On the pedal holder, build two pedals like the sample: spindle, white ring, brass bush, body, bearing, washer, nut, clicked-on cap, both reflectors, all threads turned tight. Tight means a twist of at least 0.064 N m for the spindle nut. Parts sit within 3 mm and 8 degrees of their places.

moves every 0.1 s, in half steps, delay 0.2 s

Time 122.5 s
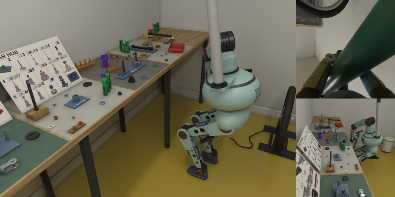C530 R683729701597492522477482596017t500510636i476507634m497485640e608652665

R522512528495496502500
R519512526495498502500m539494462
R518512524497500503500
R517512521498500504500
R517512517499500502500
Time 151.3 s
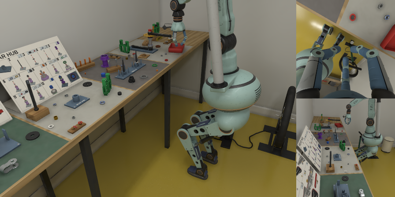C530 R541623645502600500553499585029t500477647i519511646m481511646e589513592

R439492480
R466496488499500502500
hold
hold
hold
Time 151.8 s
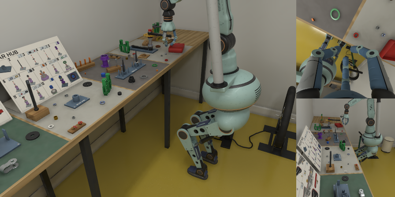C530 R528621641500600500554500584029t500477647i519511646m481511646e586514595

R499496502
R500484500e500484500
R500468500e500468500
R497454501e503458499
R499448502e504460495
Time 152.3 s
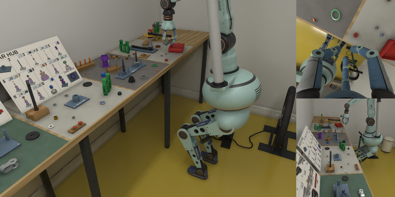C530 R528617641499600500554500584029t500477647i519511646m481511646e586510594

R500452500e503460497
R500458500e501460498
R500462500e500460500
R500462500e500460500
R500464500e499460502
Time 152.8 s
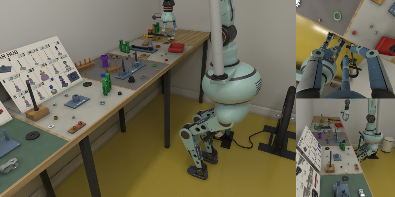C530 R528605641499600500554500584029t500477647i519511646m481511646e587499594

R500472500e496460505
R500486500e493472506
R500498500
hold
hold
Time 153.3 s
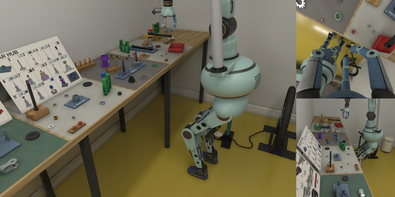C530 R528599641500600500554500584029t500477647i519511646m481511646e586491595

hold
R500508500t500499500i501501500m498501500
R500516500
R500512500t500499500
R500504500i501500500
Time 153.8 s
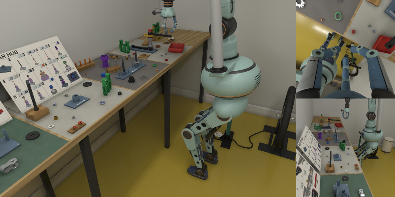C530 R528601641500600500554500584031t500477647i520512646m480512646e585492595

hold
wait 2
B501502502
B504505506
B507509511
B510513515
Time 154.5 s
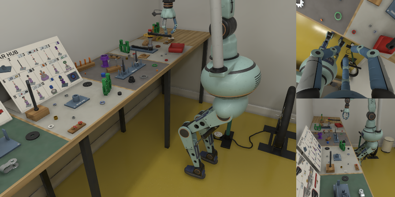C530 R528601641500600500553500585032t500476647i521512646m479512646e584492595

B513517519
B515520523
B517523526
B520526529
B522529532
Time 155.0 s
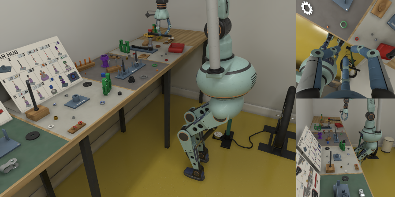C530 R514601633500600500547500588032t500476647i521512646m479512646e572492590

B523532536
B524534539
B526536541
B527538542
B528539543
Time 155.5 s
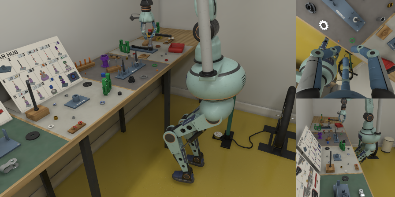C530 R489601614500600500535500594032t500476647i521512646m479512646e552492580

B528539544
B529539545
B529540545
B528540544
B528539544
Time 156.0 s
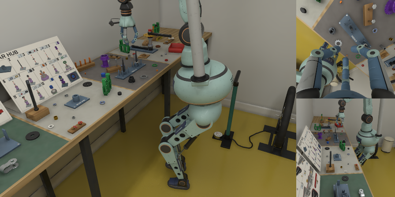C530 R462601587500600500519500598032t500476647i521512646m479512646e529492564

B527537542
B526536541
B525535539
B523532536
B522530534
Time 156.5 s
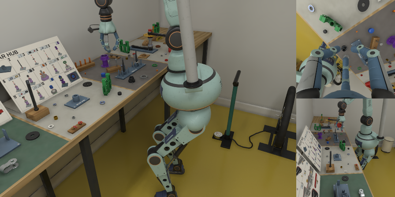C530 R440601557500600500503500600032t500476647i521512646m479512646e511492545

B520527531
B518524527
B516521524
B513517520
B510514516
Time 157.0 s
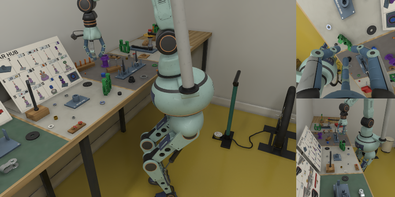C530 R427601532500600500491500600032t500476647i521512646m479512646e499492530

B508510512
B505506507
B502503503
hold
hold
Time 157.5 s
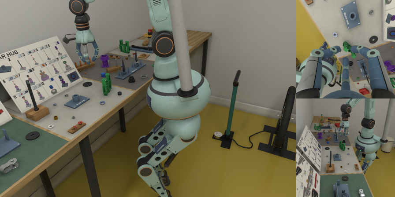C530 R423601522500600500487500599032t500476647i521512646m479512646e496492524

hold
hold
hold
hold
R488490479500498500500
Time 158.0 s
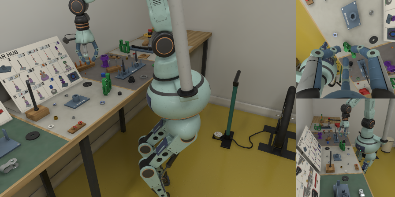C530 R423601522500600500487500599032t500476647i521512646m479512646e496492524

R473484454
R459498431500496500500
R453518416500494500500
R449532410500494500500
R448540408500496500500
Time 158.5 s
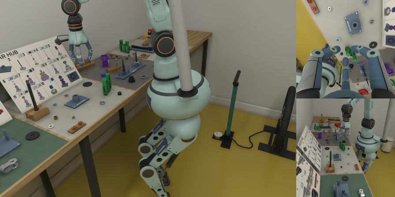C530 R415601509500600500484500599032t500476647i521512646m479512646e488494522

R446546407497494501500
R446546407497494501500
R448546408499494502500
R448546408499494502500
R449550410497494501500
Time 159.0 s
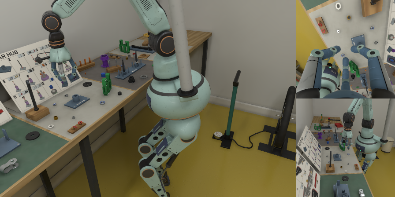C530 R401612484500600501478499598032t500476647i521512646m479512646e468504511

R450554413497496501500
R455564422499496502500
R463568437499496502500
R475564460
R487550481
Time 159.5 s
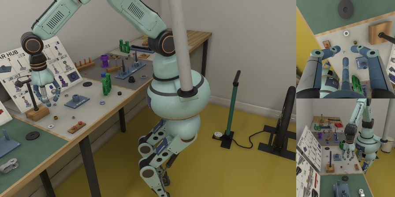C530 R388628462500600501474500597032t500476647i521512646m479512646e452520497

R496528494
hold
hold
R500500500
R499504502
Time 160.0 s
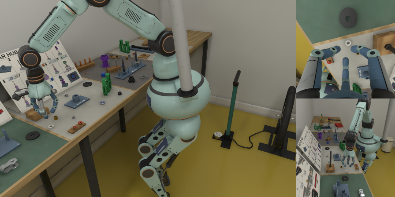C530 R386635459500600500474500597032t500476647i521512646m479512646e449524495

R496524509
R493548515
R494562513501502498500
R497564507
R498554504
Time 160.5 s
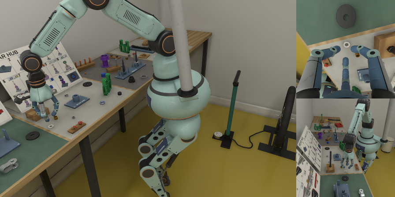C530 R385644461500600500475500597032t500476647i521512646m479512646e446529494

R499538502499500502500
R499518502
R500506500
hold
Rt500505500i496498500m503498500
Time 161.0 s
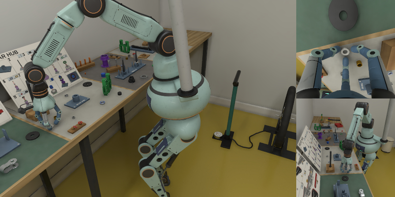C530 R385652462500600500475500597032t500476647i521512646m479512646e443533493

hold
Rt500505500i496498500m503498500
Rt500505500i496498500m504498500
Rt500505500i496498500
Rt500505500i496498500m504498500
Rt500505500i496497500m504498500
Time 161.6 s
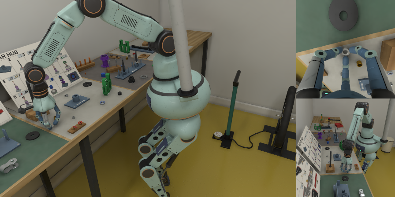C530 R385652462500600500475500597019t500484647i515509647m483510646e443533493

Rt500501500i500499500m504498500
Rt500504498i495497497m504497498
Rt500506496i492496495m506496496
Rt500507497i491496496m506496497
Ri493496497m506497497
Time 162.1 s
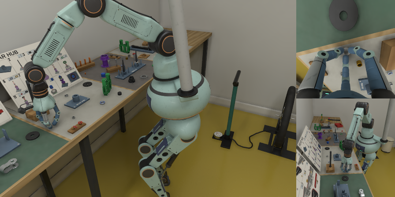C530 R385652462500600500475500597010t500489646i512507645m487507646e443533493

Rt500505498i493496497m507496497
Rt500505498i492495496m508496496
Rt500506497i490495495m509495495
R500502500t500507496i490494494m511494494
R500500500t500508496i488494494m512494494
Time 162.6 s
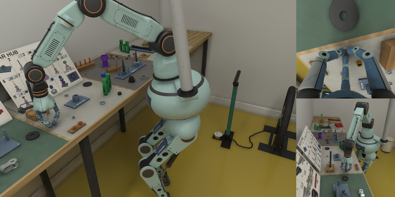C530 R385652462500600500475500597009t500490645i511506646m487507646e443533493

R500496500t500509496i487493493m513493493
R500492500
R500478500t500511494i485492491m515492491
R500456500i484491490
R500428500t500512493m517491490
R500402500t500513493i483490489m518490489
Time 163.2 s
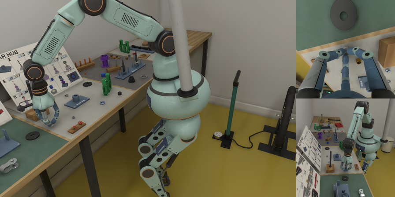C530 R385647462500600500475500597009t500490646i511506646m487507646e445530494

R506396520t500514492i482489488m519490488
R517408559501496498500
R528432592501494498500
R535458609500494500500
R539476615500494500500
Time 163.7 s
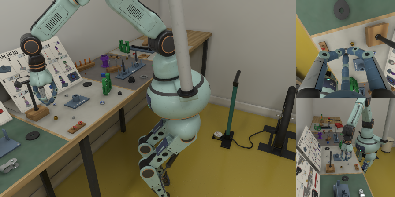C530 R389623473500600500473500596009t500490646i511506646m487507646e455514504

R543484617501494498500
R544486615501494498500
R545486616501494498500
R548488615503494499500
R550488616503494499500
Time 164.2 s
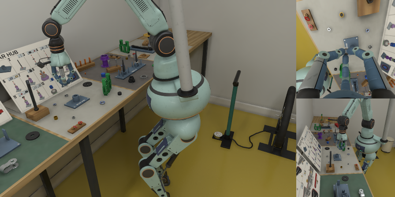C530 R400618504500600499467501594009t500490646i511506646m487507646e468503518

R551486614501494498500
R554486616501494498500
R556486612503494499500
R559488611503494499500
R560488609503494499500
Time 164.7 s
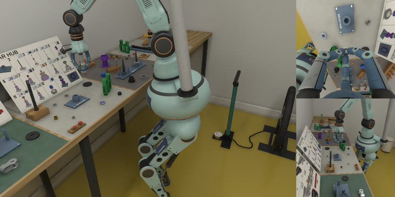C530 R415614535500600499462501592009t500490646i511506646m487507646e481496526

R560486609503494499500
R561488610501494498500
R564494609501494498500
R567500608503494499500
R568506604503494499500
